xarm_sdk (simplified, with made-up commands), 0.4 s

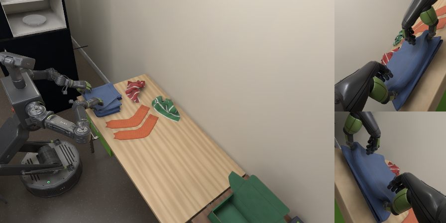R 443 -160 887, 41 0 -91, 82 43 37, 37, tips 15 21 125, 21 73 125, 4 73 125, -12 73 122, -28 75 109. L 442 25 892, 42 0 -91, -82 43 -37, 37, tips 15 -21 124, 21 -72 125, 4 -73 125, -12 -73 122, -28 -75 109. Base. Camera -38 -1372 2217, 50 48 -72, 78 -61 14
right.set_servo_cartesian([442.6, -159.7, 887.1, 158.0, 10.2, 113.7])
right.set_gripper_position(326)
right.move_thumb(15.2, 20.9, 124.6)
right.move_index(21.4, 72.7, 125.3)
right.move_middle(3.9, 72.6, 124.9)
right.move_ring(-12.4, 72.7, 121.6)
right.move_little(-27.6, 74.7, 108.8)
left.set_servo_cartesian([441.9, 25.1, 892.0, -157.7, 10.4, -113.5])
left.set_gripper_position(323)
left.move_thumb(14.6, -21.1, 124.3)
left.move_index(21.3, -72.4, 125.2)
left.move_middle(4.0, -72.8, 125.3)
left.move_ring(-12.2, -72.9, 121.6)
left.move_little(-27.7, -74.9, 108.8)
base.move(0.0, 0.0, 0.0)

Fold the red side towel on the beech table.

right.set_servo_cartesian([443.2, -160.0, 893.1, 158.4, 10.2, 113.8])
right.set_gripper_position(325)
right.move_thumb(15.2, 20.7, 124.5)
right.move_index(21.1, 73.1, 125.1)
right.move_middle(4.1, 73.1, 124.8)
right.move_ring(-13.2, 72.5, 121.8)
right.move_little(-27.4, 74.6, 108.7)
left.set_servo_cartesian([442.0, 25.2, 896.7, -158.2, 10.0, -113.6])
left.set_gripper_position(326)
left.move_thumb(14.5, -21.0, 124.6)
left.move_index(21.4, -72.1, 125.1)
left.move_middle(4.0, -73.3, 125.3)
left.move_ring(-12.1, -72.7, 121.5)
left.move_little(-28.1, -74.1, 109.4)
base.move(0.0, 0.1, 0.0)
